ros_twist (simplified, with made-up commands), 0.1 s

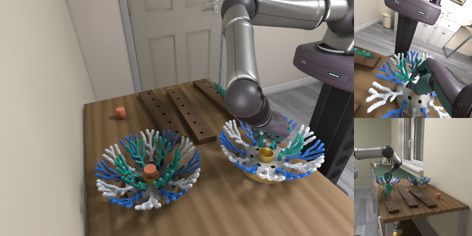R 427 129 78, -6 -30 -95, -99 13 2, 0, tips 15 35 124, 16 57 125, 6 45 62, -10 42 56, -22 42 51. Base. Camera 810 531 508, -25 -78 -57, -94 34 -6

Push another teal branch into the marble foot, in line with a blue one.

twist: {linear: {x: 0.000, y: 0.000, z: 0.000}, angular: {x: 0.00, y: 0.00, z: 0.00}}
gripper: {position: 0.000}
thumb: {thumb_x: 0.000, thumb_y: 0.000, thumb_z: 0.000}
index: {index_x: 0.000, index_y: 0.000, index_z: 0.000}
middle: {middle_x: 0.000, middle_y: 0.000, middle_z: 0.000}
ring: {ring_x: 0.000, ring_y: 0.000, ring_z: 0.000}
little: {little_x: 0.000, little_y: 0.000, little_z: 0.000}
cmd_vel: {linear: {x: 0.000, y: 0.000}, angular: {z: 0.00}}
